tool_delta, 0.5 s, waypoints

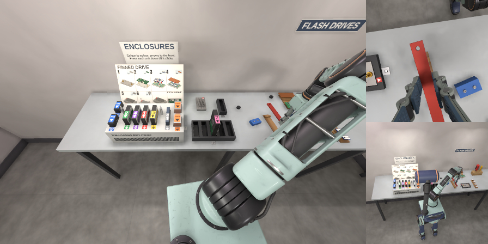R 578 588 452, 0 100 -1, -99 0 -13, 23. Base. Head -9 53. Camera 688, 0 79 61, 100 0 0

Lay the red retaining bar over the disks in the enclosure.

R482593439500501478478 B500500500
